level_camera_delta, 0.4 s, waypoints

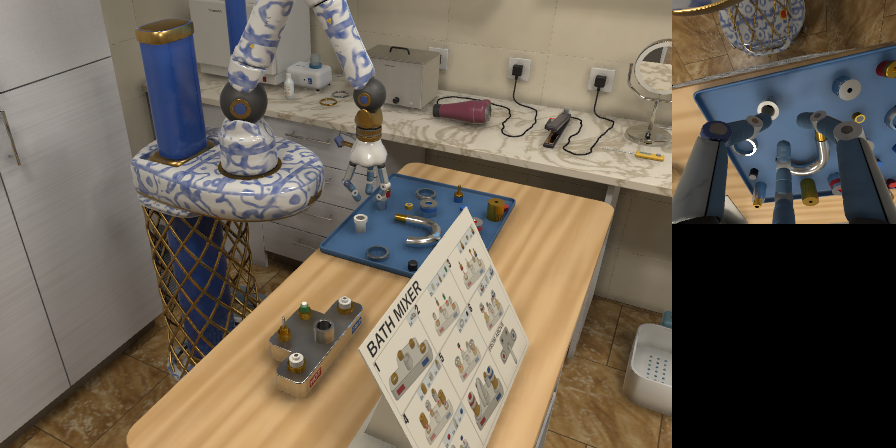R 65 712 1320, -1 100 0, 94 1 33, 34, tips 0 -25 146, 22 13 146, -22 12 146. Base. Camera 810, -1 52 86, 100 2 0

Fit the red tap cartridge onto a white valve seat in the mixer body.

R557516657501476500500t500499500i500500500m499501500 B500500500
